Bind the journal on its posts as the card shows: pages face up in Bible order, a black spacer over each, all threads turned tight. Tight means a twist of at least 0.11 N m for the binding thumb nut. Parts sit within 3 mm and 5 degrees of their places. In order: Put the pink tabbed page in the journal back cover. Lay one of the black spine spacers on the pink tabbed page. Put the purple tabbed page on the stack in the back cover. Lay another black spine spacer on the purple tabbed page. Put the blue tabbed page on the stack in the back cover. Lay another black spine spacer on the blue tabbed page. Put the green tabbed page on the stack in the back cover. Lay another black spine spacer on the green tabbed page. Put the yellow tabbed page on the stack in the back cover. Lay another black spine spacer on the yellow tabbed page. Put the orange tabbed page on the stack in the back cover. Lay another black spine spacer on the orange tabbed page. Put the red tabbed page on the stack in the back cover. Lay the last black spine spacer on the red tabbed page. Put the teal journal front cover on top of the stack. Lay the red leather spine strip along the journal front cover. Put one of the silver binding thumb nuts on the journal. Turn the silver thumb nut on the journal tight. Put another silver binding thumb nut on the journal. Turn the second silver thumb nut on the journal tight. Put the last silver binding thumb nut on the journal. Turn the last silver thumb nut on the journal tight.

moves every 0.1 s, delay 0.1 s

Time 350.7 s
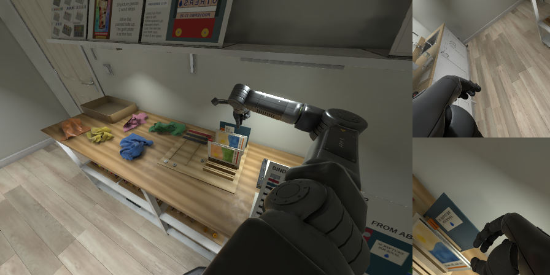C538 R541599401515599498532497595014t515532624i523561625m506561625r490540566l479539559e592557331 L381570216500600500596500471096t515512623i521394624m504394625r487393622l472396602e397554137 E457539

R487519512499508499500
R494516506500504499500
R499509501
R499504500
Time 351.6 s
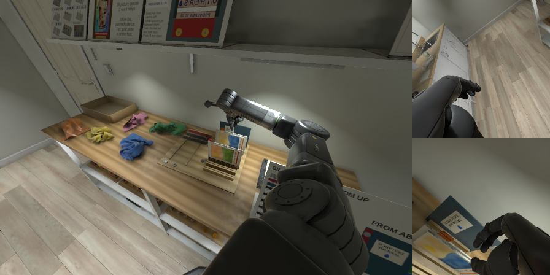C538 R536606406516599495541498591014t515532624i523561625m506561625r490540566l479539559e581570338 L381570216500600500596500471096t515512623i521394624m504394625r487393622l472396602e397554137 E457539

Re502488501
Re503487500
Re503486500
hold
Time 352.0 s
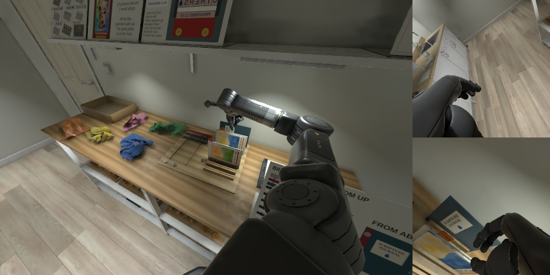C538 R537606406516599495541498591014t515532624i523561625m506561625r490540566l479539559e582566339 L381569216500600500596500471096t515512623i521394624m504394625r487393622l472396602e397554137 E457539

Re501489501
hold
Re502490500
hold
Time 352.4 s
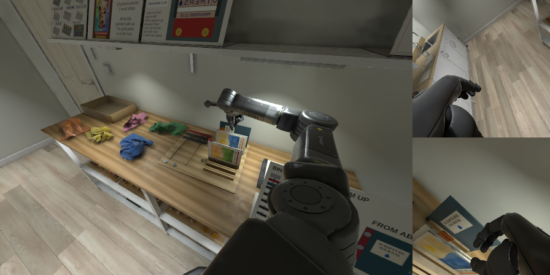C538 R537606406516599495541498591014t515532624i523561625m506561625r490540566l479539559e582562339 L381570216500600500596500471096t515512623i521394624m504394625r487393622l472396602e397554137 E457539

hold
Re501497500
hold
hold
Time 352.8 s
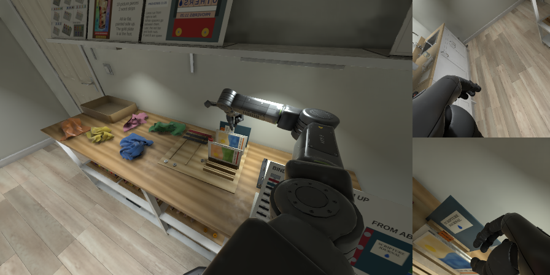C538 R537606406516599495541498591014t515532624i523561625m506561625r490540566l479539559e583560339 L381570216500600500596500471096t515512623i521394624m504394625r487393622l472396602e397554137 E457539

hold
R500503500
R500508500
R500516500
